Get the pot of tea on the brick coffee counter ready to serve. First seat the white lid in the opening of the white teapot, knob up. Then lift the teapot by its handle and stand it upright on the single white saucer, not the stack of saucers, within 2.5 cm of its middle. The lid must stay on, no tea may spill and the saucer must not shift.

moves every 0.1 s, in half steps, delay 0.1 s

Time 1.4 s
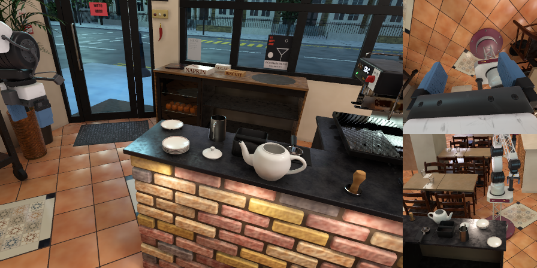C527 R381573406500600500594500466094e375458264

hold
R507502502500498500500
R519504508500496500495
R542508518500492500500
R566512529500486500490
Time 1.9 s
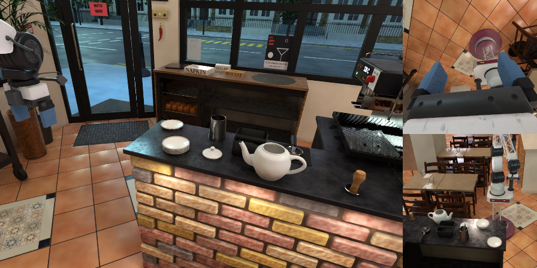C527 R385574408500600500595500469094e375459266

R585516537500482500500
R595518543500480500496
R599518542500480500500
R600518543502478499495
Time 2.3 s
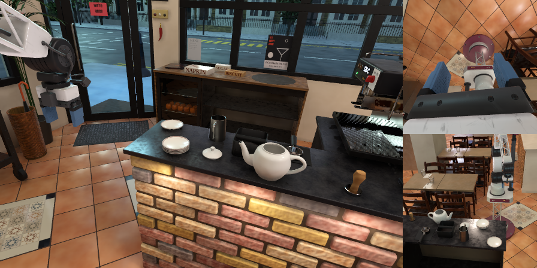C527 R402577415499600500598501481080e377459275

R601518545502478499500
R601518545499480498496
R601520545499480498500
R600520543502478499495
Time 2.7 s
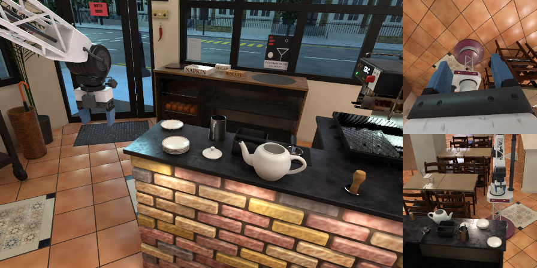C527 R423581425499600499600501496071e382461289

R600518543502478499500
R601518545502478499495
R601518545500478500500
R600518543499480498496
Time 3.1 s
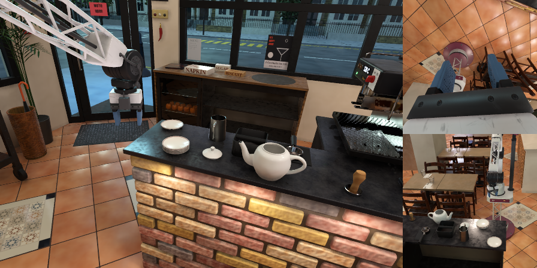C527 R447585435499600500599501514061e393466306

R600518543500480497500
R600520543502478499496
R601520545502478499500
R599522545500480500496
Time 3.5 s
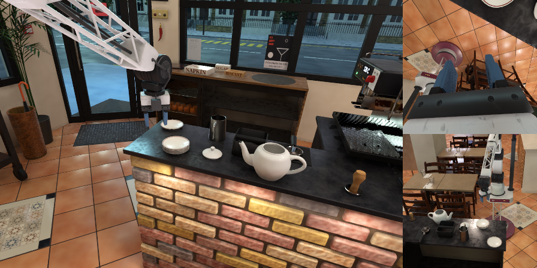C527 R466589444499600500596501528053e401470316

R599526545500480500500
R597530543502478499500
R596536541502478499500
R596540541502478499497
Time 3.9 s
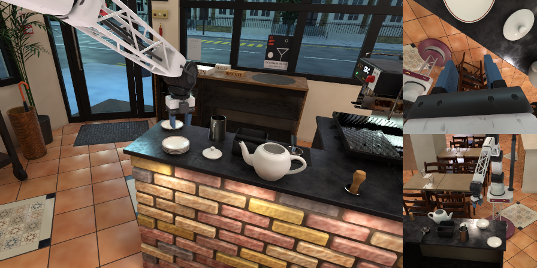C527 R487594453499600500591500542049e414477329

R593546541499478498500
R589550539499478498500
R582552537502480499500
R576552535502482499500
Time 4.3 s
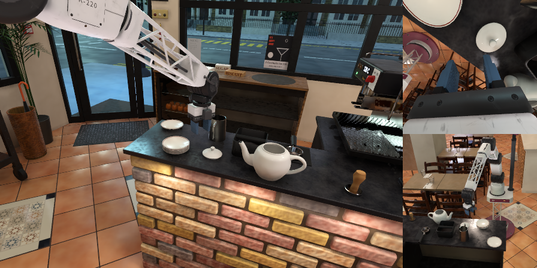C527 R509606462500600500581500558046e430490344

R559544527500486500500
R539532518500490500500
R520514510502494499500
hold
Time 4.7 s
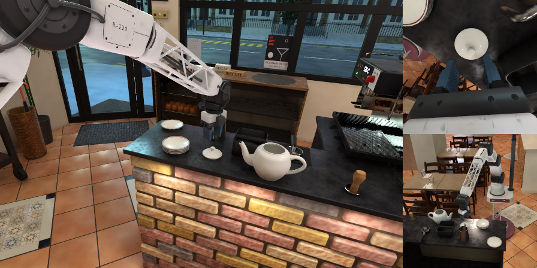C527 R518613466500600500577501564046e436497350

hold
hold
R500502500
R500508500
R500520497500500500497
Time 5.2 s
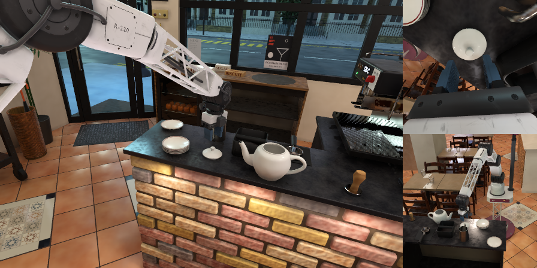C527 R518613467500600500576500564046e437497350

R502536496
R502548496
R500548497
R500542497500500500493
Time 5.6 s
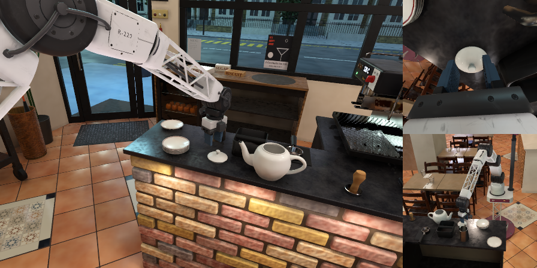C527 R518620466500600500576500565043e438499352

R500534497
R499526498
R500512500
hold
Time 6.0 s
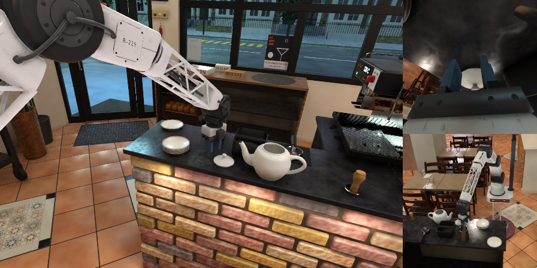C527 R518628466500600500576500565036e439502354

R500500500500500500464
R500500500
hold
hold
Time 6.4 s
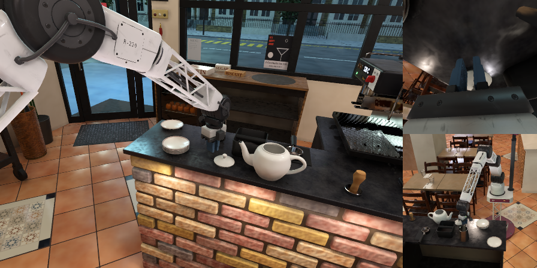C527 R518628466500600500576500565007e439502354

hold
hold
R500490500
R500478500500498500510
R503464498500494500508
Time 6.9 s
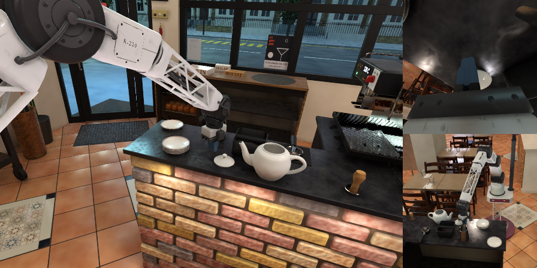C527 R518627466500600500576500565000e439502354

R508456491500492500537
R522456473500490500500
R535466457500490500538
R543480448500490500500
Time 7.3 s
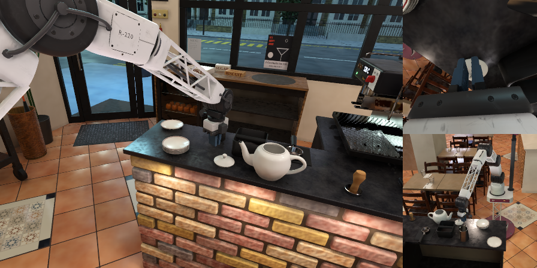C527 R521618463500600500573500569010e438498350

R540488451500490500500
R532496460
R519498475500496500500
R509500488
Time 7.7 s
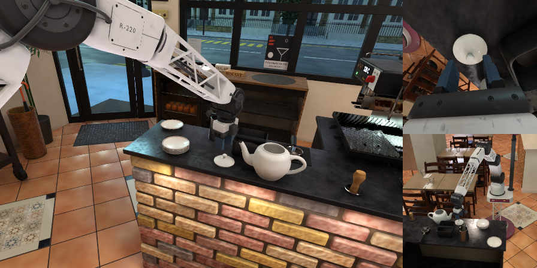C527 R529615453500600500568500573045e441495344

hold
R500500500
hold
R500502500
R500512500
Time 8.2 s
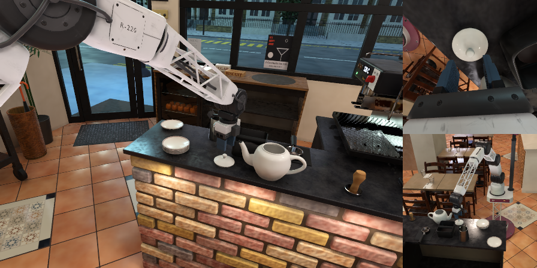C527 R530615452500600500568500574045e441495343

R500526500500500500495
R500542500
R500548500500500500490
R500544500
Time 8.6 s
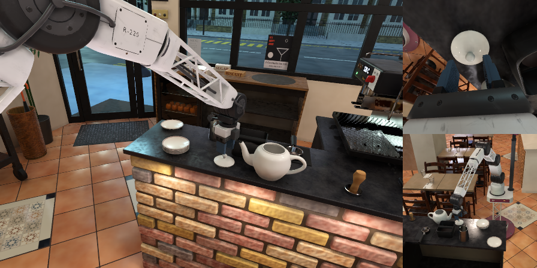C527 R530620452500600500567500574043e442497345

R500532500
R500518500
hold
hold
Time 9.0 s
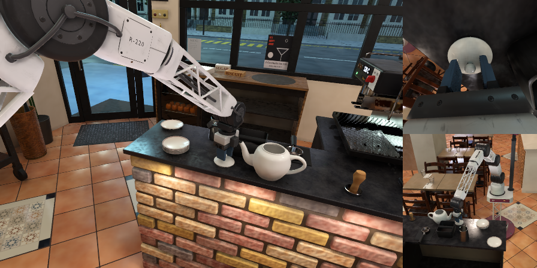C527 R530628452500600500567500574035e444499347

R500500500500500500465
hold
hold
hold
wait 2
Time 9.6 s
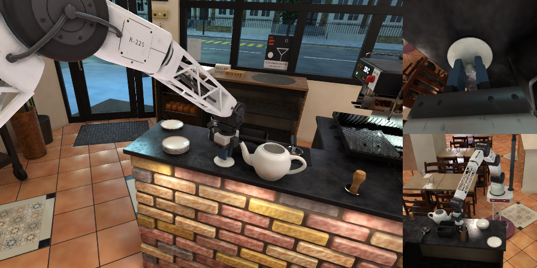C527 R530628452500600500567500574019e444500347

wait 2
R494492502500498500500
R484478505500496500500
R470456511500492500500
R464436513500490500500
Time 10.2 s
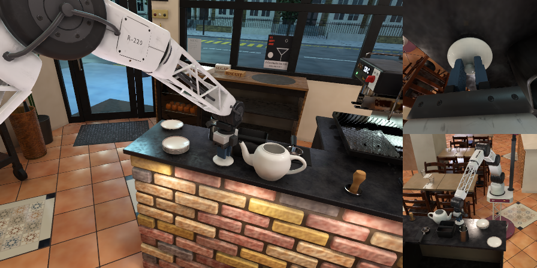C527 R527624452500600500566500575019e441497346

R481416508500488500500
R506404498500486500500
R527402489500486500500
R539404485500486500500
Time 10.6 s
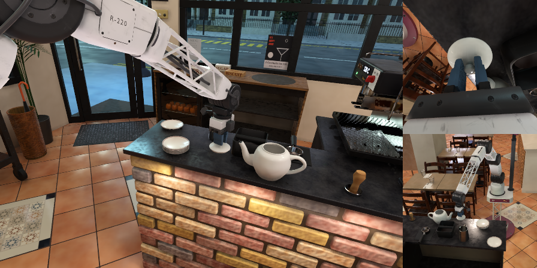C527 R526607453500600500559500581019e437491340

R557416478500484500500
R576434471500484500500
R590466465498484501500
R597488462500484500500
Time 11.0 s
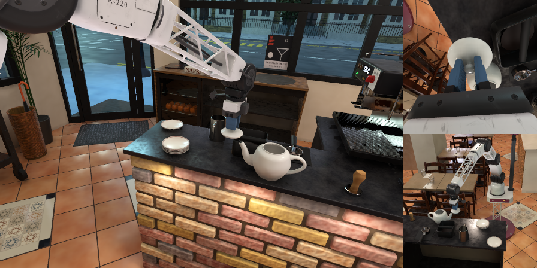C527 R539590448500600500549500587019e442491337

R602502461500486500500
R602502461500486500500
R594508464499486498500
R584506467500488497500
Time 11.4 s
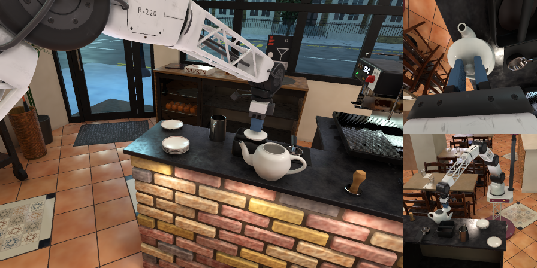C527 R560591440499600500539500592019e453496336

R563504476500492500500
R537500486500496500500
R518502494
hold
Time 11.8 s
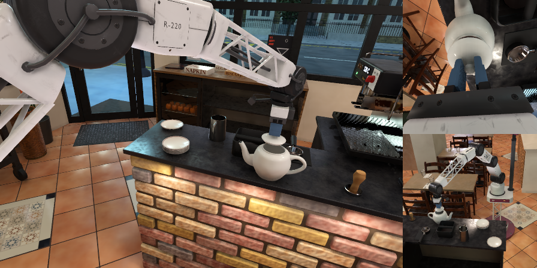C527 R572591435500600500534500594019e459499336

R500500500
hold
hold
R499508498
R500520497
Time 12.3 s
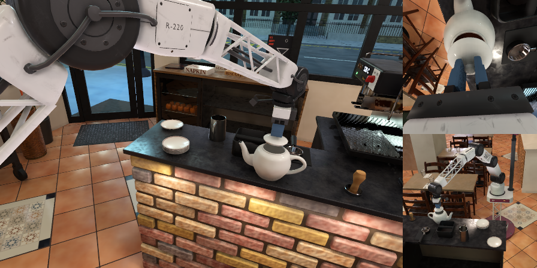C527 R572592435500600500534500594019e459499336

R500528497
R500528497
R500524500
R500522500
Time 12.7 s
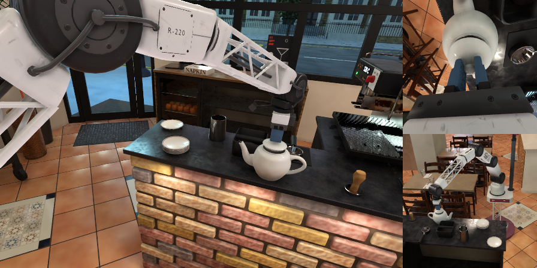C527 R572598435500600500534500594019e460501337

R500516500
R500512500
hold
hold
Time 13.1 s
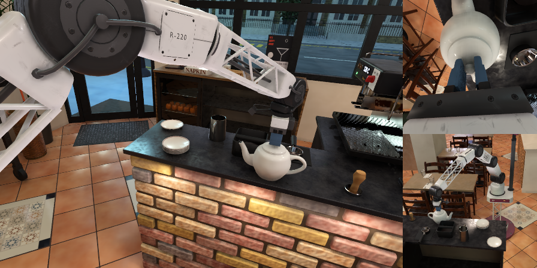C527 R572600435500600500534500594019e460501337

hold
R500500500500500500515
hold
hold
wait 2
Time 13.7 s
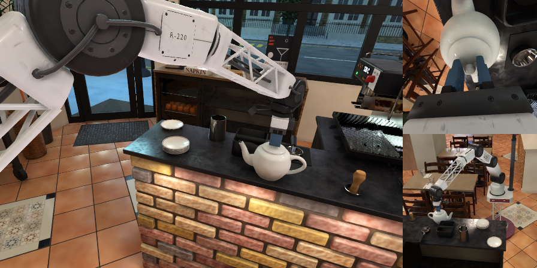C527 R572600435500600500534500594032e460501337

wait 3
R500490500500500500506
R503480498501500502511
R518474494502500503500
R536478487503500508500
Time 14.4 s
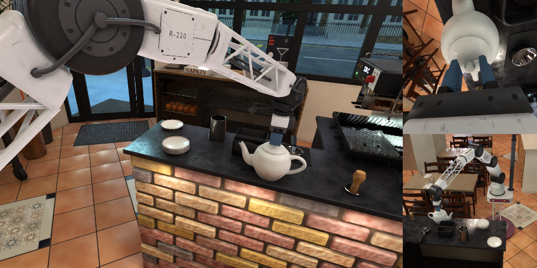C527 R572598435500600500534500594034e460501337

R558488477504500515500
R576500471506500518500
R582518469508500519500
R579528471507500522500
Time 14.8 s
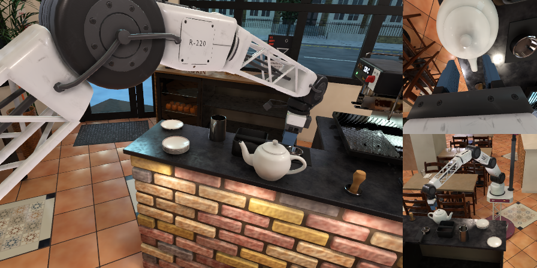C527 R583595430490599503534500594045e469506336

R561546477507500522500
R543554484508500517500
R524546491506500511500
R512530496502500506500
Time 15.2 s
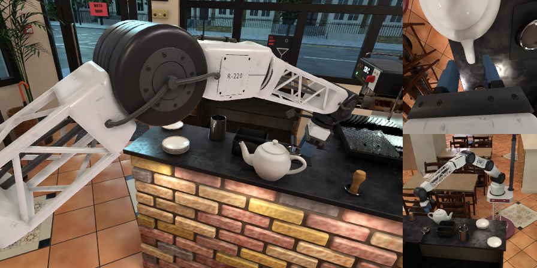C527 R597604426476597509534500594045e483519336

R503512500
hold
hold
hold
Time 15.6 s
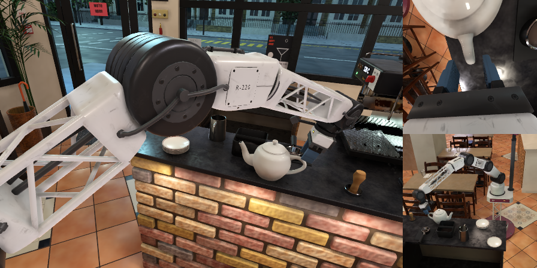C527 R598608425473596510534500594045e485522336

R500500500
R498502501
R496512501
R492526503
R487542506
R482552506500500500497
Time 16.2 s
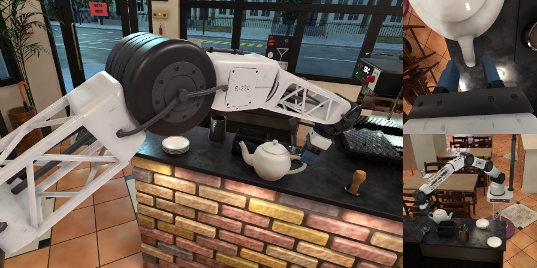C527 R598611425473596510534500594045e485522337

R481552508
R482546506
R487532506500500500494
R490524503
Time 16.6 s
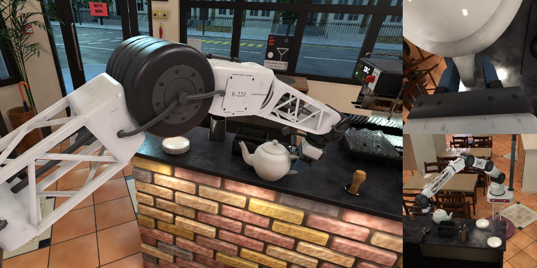C527 R593622427473596510534500594036e485523338

R493512501
hold
R500500500
R500502500500500500464
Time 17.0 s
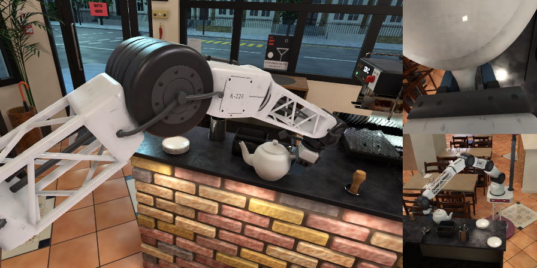C527 R592624427473596510534500594036e484523339

hold
hold
hold
hold
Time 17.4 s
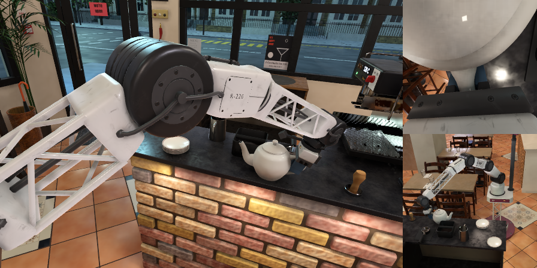C527 R592624427473596510534500594017e484523339

hold
R498494501501500504500
R498488501502500506500
R497476502
R497464502503500508500
R498454501
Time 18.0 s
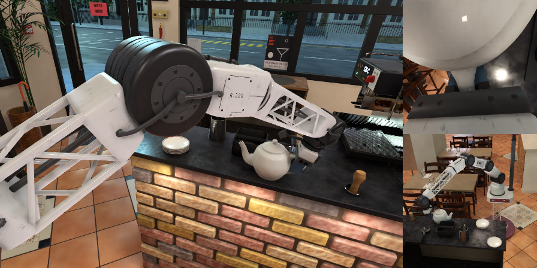C527 R592622428473596509534500594017e483522338

R502448499
R500454500503500508500
R500470500
R500486500
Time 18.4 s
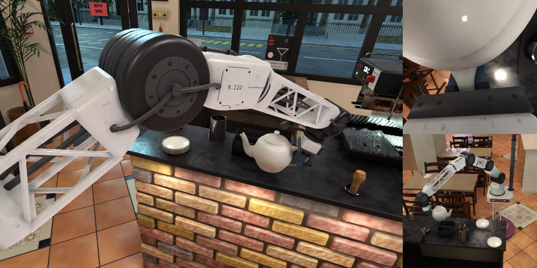C527 R592614428472595510534500594017e483520337

R500488500502500506500
R500492500502500509500
hold
R500496500503500508500
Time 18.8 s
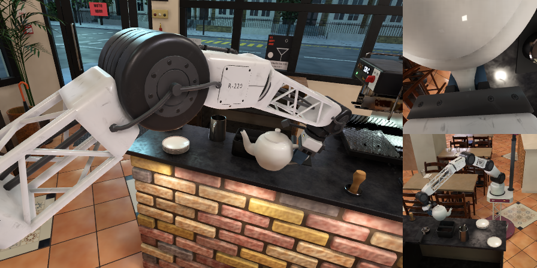C527 R592613428471595510534500594017e483520337

hold
hold
R497484502
R494472505
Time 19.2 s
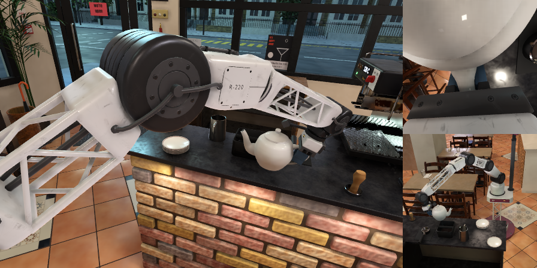C527 R592613428470595511534500594017e483521337

R489454509502502506500
R481440515
R468422528501504504500
R454416539501506502500
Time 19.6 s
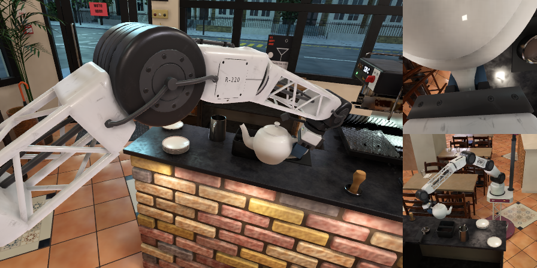C527 R589604430471595511535500594017e479516337

R440424550501506502500
R430438557501506504500
R422456566502506506500
R418472570502506506500
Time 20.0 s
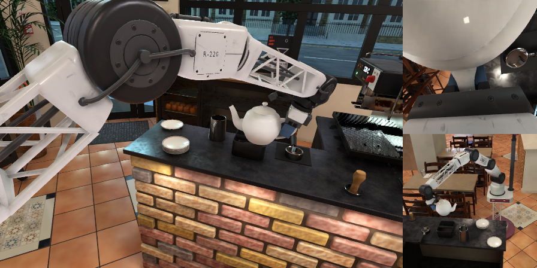C527 R578591439473596511539500592017e471510339

R416484571502508506500
R416492571502508506500
R416496571503508508500
R414494572503506508500
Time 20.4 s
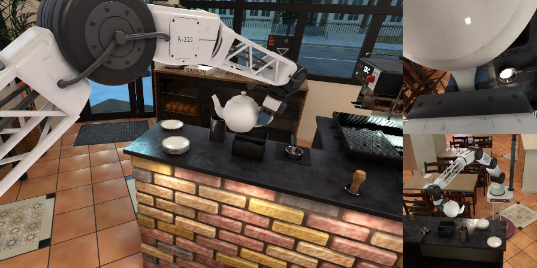C527 R560588454475596513545500589017e461506344

R417494573503506508500
R416494574502508506500
R416494571502508506500
R416494571504508505500e461486528
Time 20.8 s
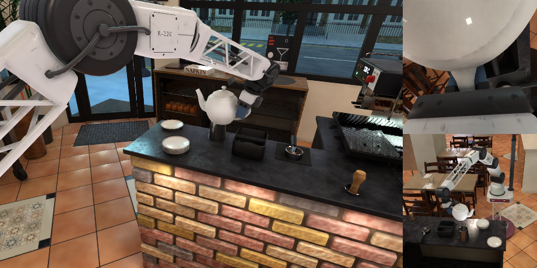C527 R540588472475596514552501586017e451504351

R416494571505508506500e464490528
R416496571503506508500
R418500570505506506500
R417506573504508505500
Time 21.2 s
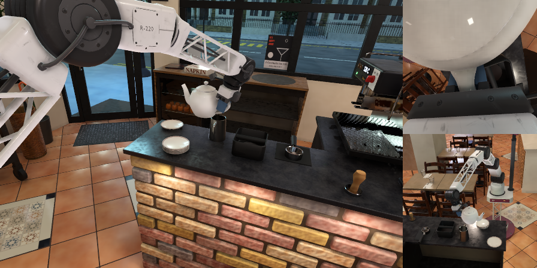C527 R522588487476596516557501582017e443503357

R416514571504508505500
R419520569505506506500
R422530566505506506500
R422538566502506506500
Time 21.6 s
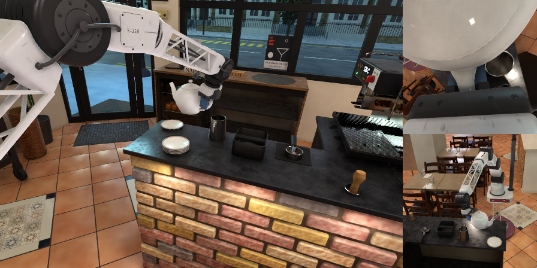C527 R504593502477596518562500579017e436506365

R427546562502506506500
R432548559505506506500
R443544550505506506500
R456538537
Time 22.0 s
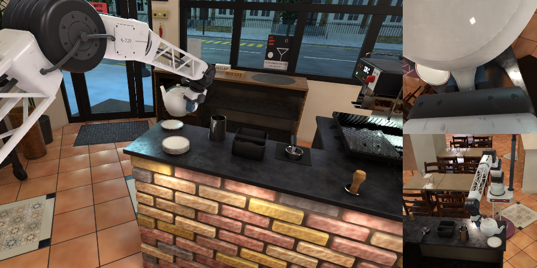C527 R491602513478596518566501575017e432510371

R471524525504502505500
R484510515
R493500508
hold
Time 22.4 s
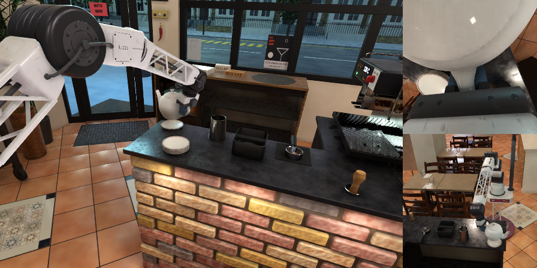C527 R484609519478596518568501574017e430514376

R498494501507500505500
hold
R500494500505500503500
hold
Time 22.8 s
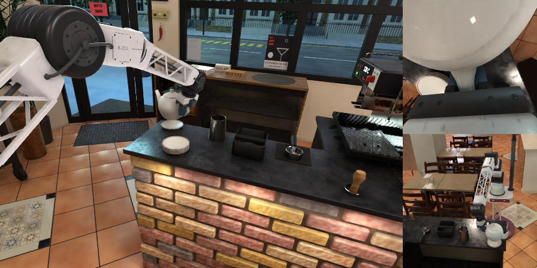C527 R483610520478596519567501574017e430514376

R500494500
R498504501
R498514501
R498526501
